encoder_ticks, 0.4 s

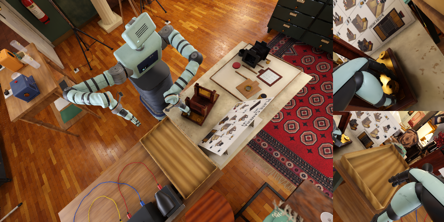R joints 111 120 -73 130 -103 75 -170, 458 -342 254, 0 0 -100, 99 17 0, 81, tips 13 -10 103, 18 89 104, 3 90 105. L joints 108 22 -88 86 93 -111 153, 574 -43 38, 0 0 -100, -90 -44 0, 12, tips 2 -22 104, 23 -56 106, 5 -37 59. Torso joints 107. Base. Camera 936 -271 1037, -43 12 -89, 63 75 -20
3312,3411,1218,3531,877,2897,114,81,13,-10,103,18,89,104,3,90,105,3273,2298,1043,3026,3101,785,3784,12,2,-22,104,23,-56,106,5,-37,59,107,0,0,2048

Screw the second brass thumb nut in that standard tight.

3312,3411,1218,3532,877,2897,115,81,13,-10,103,18,89,104,3,90,105,3273,2298,1043,3026,3101,785,3784,0,13,-29,103,14,-49,104,5,-37,59,107,0,0,2048
